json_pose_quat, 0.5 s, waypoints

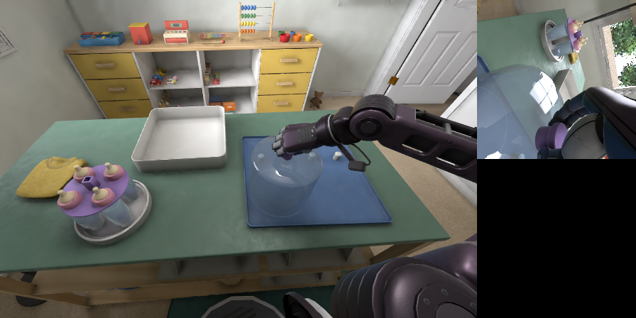R 390 -293 195, 46 -18 -87, 37 93 0, 24, tips 13 21 104, 17 57 105, 4 59 105, -11 52 102, -23 54 92. Base. Head -24 47. Camera 123 -35 546, 62 -27 -73, -40 -92 0
{"arm": {"position": [0.390, -0.293, 0.195], "rotation": [0.252, 0.184, 0.949, -0.048], "gripper": 0.024, "thumb": [0.013, 0.021, 0.104], "index": [0.017, 0.057, 0.105], "middle": [0.004, 0.059, 0.105], "ring": [-0.011, 0.052, 0.102], "little": [-0.023, 0.054, 0.092]}, "base": [0.000, 0.000, 0.000], "head": [-0.413, 0.822]}

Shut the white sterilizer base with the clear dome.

{"arm": {"position": [0.390, -0.293, 0.319], "rotation": [0.253, 0.184, 0.949, -0.048], "gripper": 0.009, "thumb": [0.012, 0.031, 0.101], "index": [0.017, 0.050, 0.103], "middle": [0.004, 0.056, 0.104]}}
